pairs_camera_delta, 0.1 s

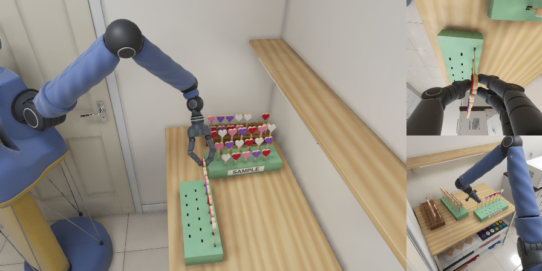R 1 118 1325, 14 99 7, 98 -15 9, 8, tips 0 -16 176, 15 14 178, -15 14 178. Base. Camera 1119, 0 -79 -61

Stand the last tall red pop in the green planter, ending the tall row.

position x=+0 y=-7 z=-5 grip=+3 thumb thumb_x=+0 thumb_y=-2 thumb_z=+0 index index_x=+0 index_y=+2 index_z=+0 middle middle_x=+0 middle_y=+2 middle_z=+0 | base forward=+0 left=+0 turn_left=+0.0
